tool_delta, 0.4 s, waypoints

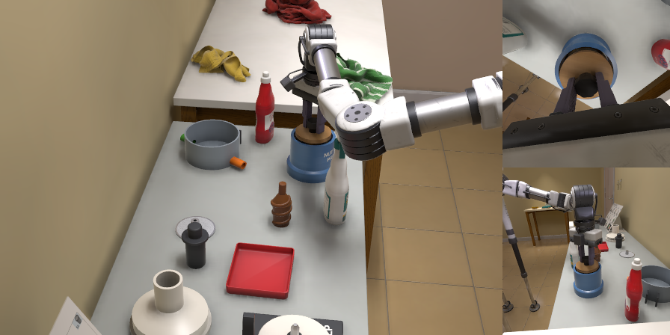R 161 860 1518, 0 100 -1, -71 1 71, 31. Base. Camera 989, 1 54 84, 100 -1 0

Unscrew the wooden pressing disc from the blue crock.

R499500498500500431469 B500500500
